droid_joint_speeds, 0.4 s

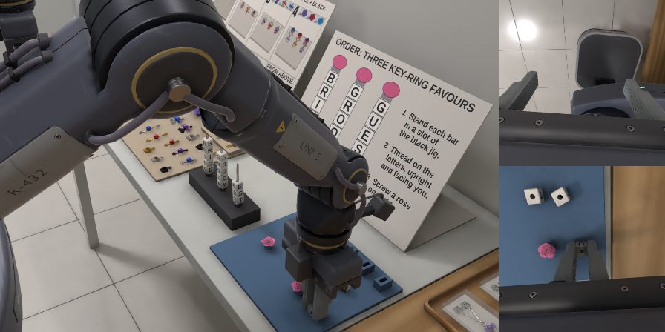R joints 2 53 0 84 -28 45 13, 541 -208 23, 0 1 -100, 9 -100 -1, 13. L joints -15 -10 -2 132 -22 65 24, 262 216 230, 0 0 -100, 0 -100 0, 110. Torso joints 530. Base. Camera 230 -654 615, 35 75 -56, 91 -42 0

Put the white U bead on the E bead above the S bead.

[-0.08, -0.14, 0.01, 0.03, 0.03, 0.11, 0.03, 0.93, 0.00, 0.00, 0.00, 0.00, 0.00, 0.00, 0.00, 0.00, 0.000, 0.000, 0.000, 0.000]
